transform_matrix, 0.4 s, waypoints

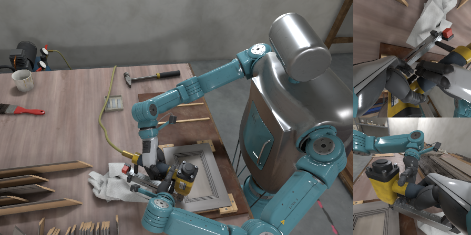R 511 108 953, -48 28 -83, 53 85 -3, 0, tips 13 44 122, 17 53 123, 5 51 121. L 491 124 963, -49 -87 0, -3 2 100, 66, tips 16 -5 124, 21 -86 125, 4 -86 125. Base. Camera 645 662 1784, -19 -69 -70, -98 19 8
right matrix: -0.695 0.534 -0.481 0.511 0.457 0.845 0.277 0.108 0.554 -0.027 -0.832 0.953; gripper: 0.000; thumb: 0.013 0.044 0.122; index: 0.017 0.053 0.123; middle: 0.005 0.051 0.121
left matrix: 0.873 -0.026 -0.487 0.491 -0.487 0.020 -0.873 0.124 0.032 0.999 0.005 0.963; gripper: 0.066; thumb: 0.016 -0.005 0.124; index: 0.021 -0.086 0.125; middle: 0.004 -0.086 0.125
base: 0.000 0.000 0.000

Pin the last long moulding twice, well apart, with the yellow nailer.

right matrix: -0.699 0.531 -0.479 0.510 0.456 0.847 0.274 0.108 0.551 -0.027 -0.834 0.953; thumb: 0.021 0.067 0.111; index: 0.020 0.036 0.115; middle: 0.005 0.049 0.120
left matrix: 0.874 -0.029 -0.484 0.490 -0.484 0.013 -0.875 0.123 0.032 0.999 -0.003 0.962; gripper: 0.052; thumb: 0.014 -0.011 0.124; index: 0.021 -0.085 0.125
